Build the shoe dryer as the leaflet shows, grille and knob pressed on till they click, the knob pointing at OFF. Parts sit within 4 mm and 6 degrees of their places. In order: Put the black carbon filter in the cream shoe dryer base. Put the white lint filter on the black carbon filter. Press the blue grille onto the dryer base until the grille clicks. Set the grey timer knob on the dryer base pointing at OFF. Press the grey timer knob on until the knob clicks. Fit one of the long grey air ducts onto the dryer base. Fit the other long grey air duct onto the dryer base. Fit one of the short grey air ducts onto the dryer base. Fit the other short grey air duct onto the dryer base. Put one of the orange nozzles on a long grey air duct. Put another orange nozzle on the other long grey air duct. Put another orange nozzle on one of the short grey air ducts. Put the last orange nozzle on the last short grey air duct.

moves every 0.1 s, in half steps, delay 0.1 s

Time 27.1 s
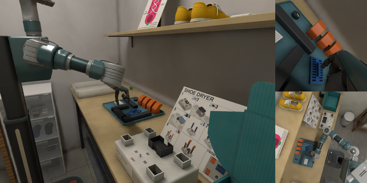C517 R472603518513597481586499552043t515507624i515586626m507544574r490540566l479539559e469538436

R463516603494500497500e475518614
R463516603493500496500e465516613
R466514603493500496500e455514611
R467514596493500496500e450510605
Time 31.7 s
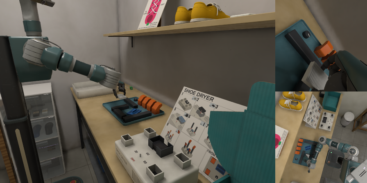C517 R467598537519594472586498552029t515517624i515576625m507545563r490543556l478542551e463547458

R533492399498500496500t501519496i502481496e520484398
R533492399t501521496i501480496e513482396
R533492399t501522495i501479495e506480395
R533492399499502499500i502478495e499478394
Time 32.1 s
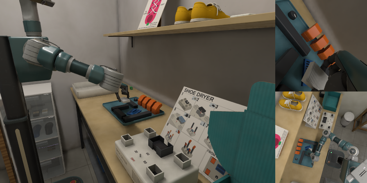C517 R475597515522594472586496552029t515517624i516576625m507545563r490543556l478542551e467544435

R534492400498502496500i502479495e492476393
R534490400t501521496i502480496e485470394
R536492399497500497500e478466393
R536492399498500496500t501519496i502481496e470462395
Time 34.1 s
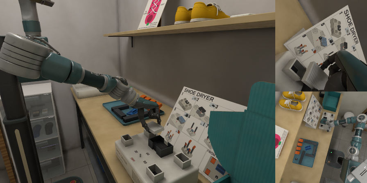C517 R514589404529591470586489550028t515517624i516576625m507545563r490543556l478542551e423509358

R516516446500500497500i501482496
R508512474t502518497
hold
Rt502519496i503481496
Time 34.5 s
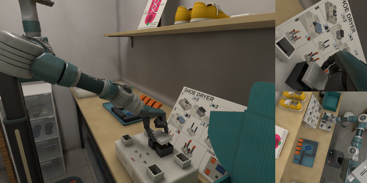C517 R519591392531590470586487550029t515517624i514576625m507545563r490543556l478542551e421509357

hold
Rt501521496i503480496
Rt501524495i503477495
Rt501526494i503475494
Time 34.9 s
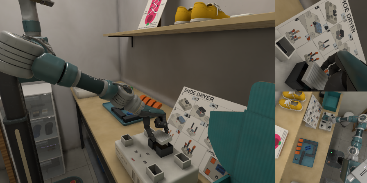C517 R519591392531590470586487550029t516517624i516576625m507545563r490543556l478542551e421509357

hold
hold
R496502502501506499500
R496504502503510497500
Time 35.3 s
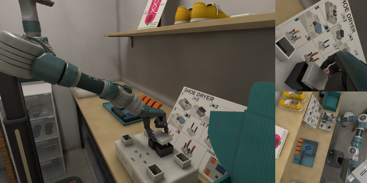C517 R519591392531590470586487550028t514517624i517576625m507545563r490543556l478542551e421509357

R496506502t503525494i501476494
R499506501t503524495i501477495
R500508500t503523495i501478495
R499510501t502521496i502479496
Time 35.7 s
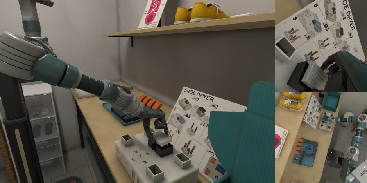C517 R519592392531590470588486546028t515517624i515576625m507545563r490543556l478542551e422509358

R496508502t502519496i502481496
R493504502499500501500t502518497i502483497
R496504502500500508500t501517497i501484497
R500506503502500513500i502483497
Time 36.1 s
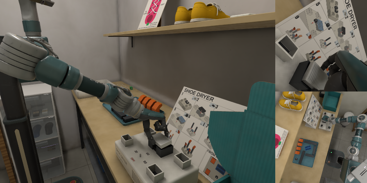C517 R519594392530590469588486546029t516517624i515576625m507545563r490543556l478542551e423510358

R501508501502500516500t501518496i502482496
R501510501500500514500
R501512501500500514500t502520497i502480496
R500512500500500511500t502525495i502476494
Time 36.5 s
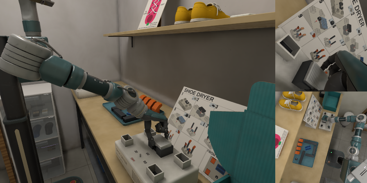C517 R519597392521593470589495546029t515517624i515576625m507545563r490543556l478542551e425511359

R499508501500500506500t502528493i503474493
R497504503
R497504500t502525494i503476494
R497504500500500500500t502524495i502477495
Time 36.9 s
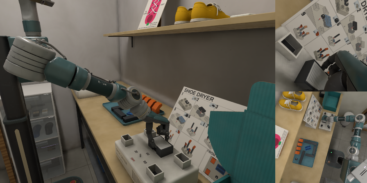C517 R519599392516594470589500546028t515517624i516576625m507545563r490543556l478542551e427512360

Rt502522495i502479495
Rt502519496i502481496
Rt501517497i501484497
Rt501515497i501485497
Rt501512498i501489498
Rt501504500i501496500
R497500500t500499500i501500500
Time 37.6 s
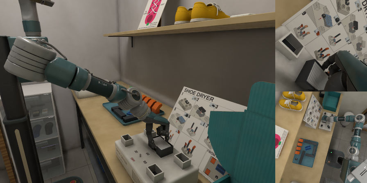C517 R519600392515594470589500546030t515516624i515577625m507545563r490543556l478542551e427512360

Rt500499500i500501500
Rt500499500i500502500
Rt500498500i500502500
Rt500494500i500505500m500500502r500499501l500499501
Rt500494500i500506500m500499506r500499502
R497498503r500498506l501498505
Rm500500506r500499504l501499503
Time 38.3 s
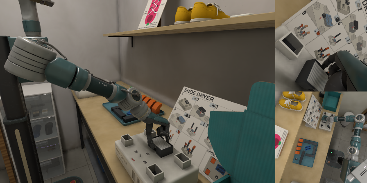C517 R519600392515594470589500546038t515510624i515583625m507544565r490542557l478541552e427512360

R497494503m500500506r500499507l500499503
R494474506r500499505l500499504
R490452513500498500500
R478448543499492501500l501500503
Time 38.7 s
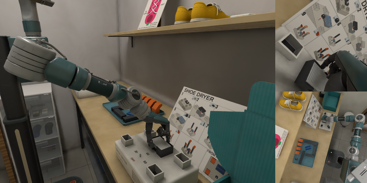C517 R519598392515594470589500546041t515508624i515585625m507544573r490541564l478539556e427511360

R468456574496484502500t500501500r500500501
R464472593496482502500
R464488599499482501500l500500501
R467500601500482500500
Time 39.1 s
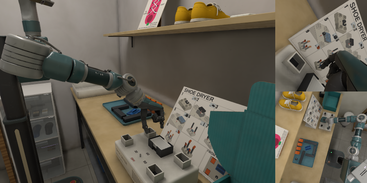C517 R514589406517594470584502554041t515509624i515585625m507544574r490540566l479539559e425510359

R470508601499482499500
R474512603499484499500
R476516604497484497500
R477516602497484497500
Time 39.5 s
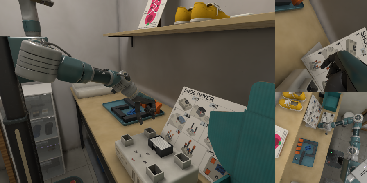C517 R508590427522593472576502565041t515509624i515585625m507544574r490540566l479539560e432514363

R477516602497486497500
R477516602497486497500e553530545
R477516602499488499500
R480514602500488497500
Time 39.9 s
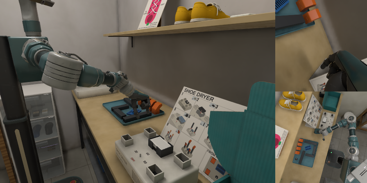C517 R504594449527592472569502573041t515509624i515585625m507544574r490540566l479539560e444522372

R478518601500490497500
R478518601500490497500
R478518601500490500500
R478520601500492500500
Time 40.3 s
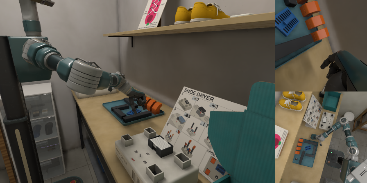C517 R500597471531592474563501578041t515509624i515585625m507544574r490540566l479539560e455531386

R478520601501492499500e536534578
R476520601501490499500e530530578
R477518600501492499500e525530581
R476518598501492499500e519530584
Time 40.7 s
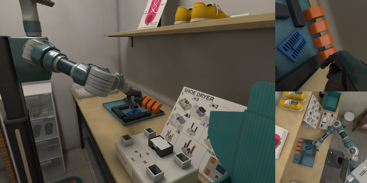C517 R496602493532592476557501582041t515509624i515585625m507544574r490540566l479539560e462538403

R477516597501492499500e515528583
R481512581500492497500
R485508560500494497500
R489504531
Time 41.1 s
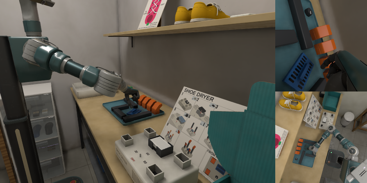C517 R491606513535591478552500585041t515509624i515585625m507544574r490540566l479539560e466544421

R495500511
hold
hold
R496516499
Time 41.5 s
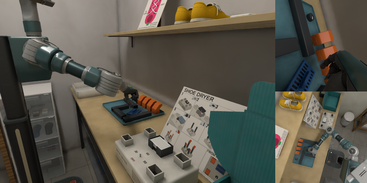C517 R490606517535591479551500586041t515509624i515585625m507544574r490540566l479539560e466546424

R494532494499498499500
R494538494
R496532499
R496528502
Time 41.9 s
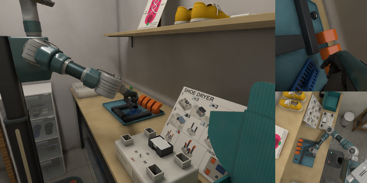C517 R490611516536591479551500586041t515509624i515585625m507544574r490540566l479539560e465548424

R497524500
R497514500
hold
R497500500
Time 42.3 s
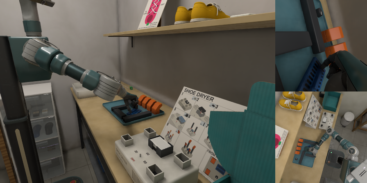C517 R490617516536591479551500586041t515509624i515585625m507544574r490540566l479539560e464551425

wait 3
Rt500505500i500494500
Rt500511500i500489500
Rt500507500i500494500
Rt501524496i502478496m500500498r500500498l500500498
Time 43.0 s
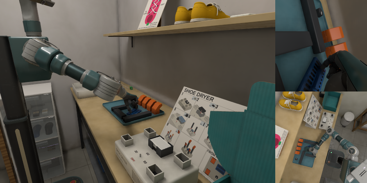C517 R490617516536591479551500586034t515513624i515580625m507544574r490540566l479539560e463551425

Rt504541487i505460486m500500497r500500497
Rt506552477i508450476m500500497l501500497
R499488501m500500497r500500497l501501497
R497470503499500501500t507552475i506448473m500500497r500500497e510480501
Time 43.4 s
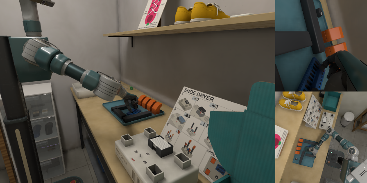C517 R490616516536591479551500586027t515519624i517576625m507544571r490540564l479539558e463551425

R497446503t506547479i507448477m500500497l500500498e514470497
R497430500t505540483i508449480m500500497r500500497l500500498e514466494
R497428500t504534487i507450483m500500497l500500498e513468493
R497440500t503531488i506453485m500500497r500500497l500501498e510472496
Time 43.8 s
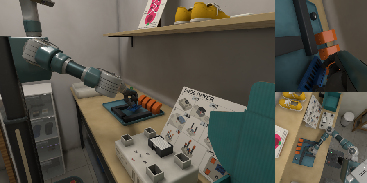C517 R490607516536591479551500586024t515525623i515582624m507544568r491540560l479540555e466546424

R499460501t502529490i506456487m500500497l500501498
R499480501t501526492i506460490r499501498l500501498
Rt501525493i501464491m500501498
Rt506529492l500501499
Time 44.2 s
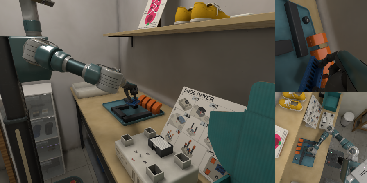C517 R490598516535591478551501586026t513520624i523578625m507544564r490540558l479541552e467541423

Rt507529492i503471492r500501499
R500498486500496500500t504521495i504480496l500501499
R506494459500490497500t500518496i503483497r500501499
R512488429500484497500t499521496i503479496r500502499
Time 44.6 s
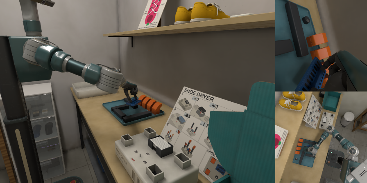C517 R490598515536591479550501587028t517518624i515576625m507545563r490542556l478542551e467541422

R516486408499480499500t500531492i503469492
R519486396499478499500t503540486i506461486r500501500
R520486395500476497500t504542485i506459485e460450388
R519486396500476497500t503539487i506462487
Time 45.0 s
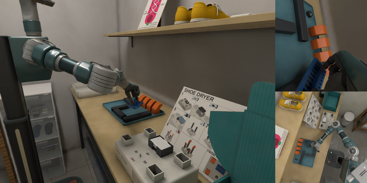C517 R494595497540590484537500593028t515517624i514576625m507545563r490543556l478542550e463535401

R520484398499476499500t502536489i506465489
R520486395497476497500t502532491i501468490
R521486393497476497500t508535489i496465487
R519488396497476500500t509532490i502468490
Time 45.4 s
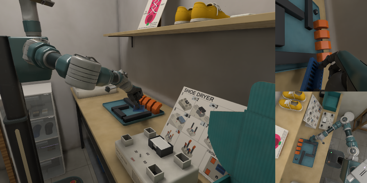C517 R499592475544589491520501598027t511518624i517576625m507545563r490543556l478542550e451524380

R520486400499478499500t507527493i501474493
R519488405499480499500
R517488406499480499500
R517486406499478499500t502526494i502476494
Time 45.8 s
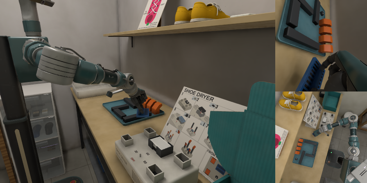C517 R504590453545589497504501600028t517517625i516576625m507545563r490543556l478542550e439517368

R517486401499476499500t500524495i502477495
R517486398501476499500t500523495i502478495
R519486396501476499500
R520486398501476499500t500526494i502476494
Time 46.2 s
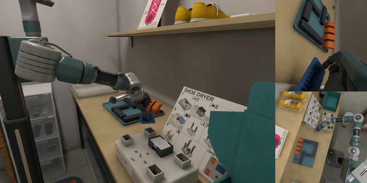C517 R508588431546589504488501599028t518517625i515576625m507545563r490543556l478542550e430513362

R522488399500478497500t501531491i504470491
R522492399500478497500t501536489i505466489
R520496398499478499500t501535489
R520502403499478499500i505467490
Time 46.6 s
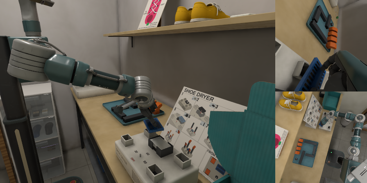C517 R514585409546588513471501596028t517517624i514576625m507545563r490543556l478542550e428513361

R516512425499484499500t501533490i506468490
R509520450500490500500t500531492i505470492
R501514476t499528493i503473493
R497504494499498499500t500526493i501474493
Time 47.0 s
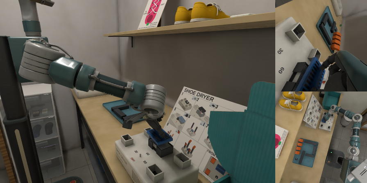C517 R518588392544588519460500592028t516518624i517576625m507545563r490543556l478542550e433515364

R496498502t501524494i502476494
Rt502522495i503478495
R497498500497498500500t501521496i503479496
R494502500493488496500t502523495i504477495
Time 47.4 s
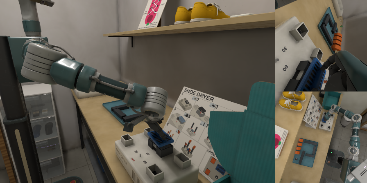C517 R518589391544587519459501591028t515517624i514576625m507545563r490543556l478542550e434515364

R493504499490482493500t502526494i504474494
R493506499493486496500t502529493i504472493
R494508500t503534490i504467490
R496510502t503537489i504464488
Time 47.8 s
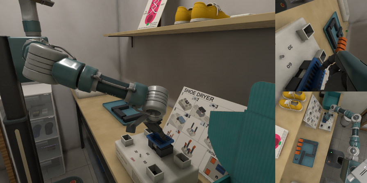C517 R517590391545587519451507587028t515517624i516576625m507545563r490543556l478542550e434515364

R499508501
R501506501t504538488i503464487
R504502498t504536488i503465488
R503502500500500506500t503533491i504469491
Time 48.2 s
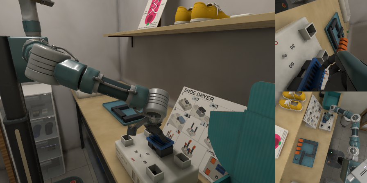C517 R518592391545587519450507586028t514517624i515576625m507545563r490543556l478542550e436516365

R501502501502500510500t502527493i505474493
R501504501500502511500t501523495i504477495
R500504500500502508500t501519496i503481496e526504516
R497502500500500506500t501517497i502483497
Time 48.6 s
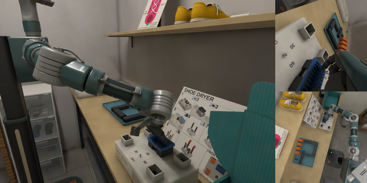C517 R519593391540590519450503587028t515517624i515576625m507545563r490543556l478542550e439518368

R497500500500500506500
R496504502t501525494i503475494
Rt503536489i505464488l500499501
R496502502t503541486i505460485
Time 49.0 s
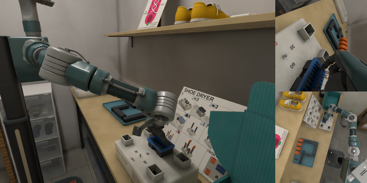C517 R519594391536591520450501587029t515517624i515576625m507545563r490543556l478542550e442518370

Rt504542485i505459484
Rt503545482i503456481l501500500
R494504500499498499500t504545482
Rt504540486i506461486
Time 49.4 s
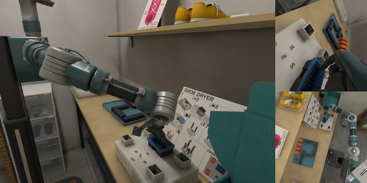C517 R519594390536591520451501587027t515518624i514576625m507545563r490543556l478541551e442518370

Rt503532490i505466490
R496502502t503524494i504474494
R496510502t502517497i503482497
R496518502t501513498i502486498
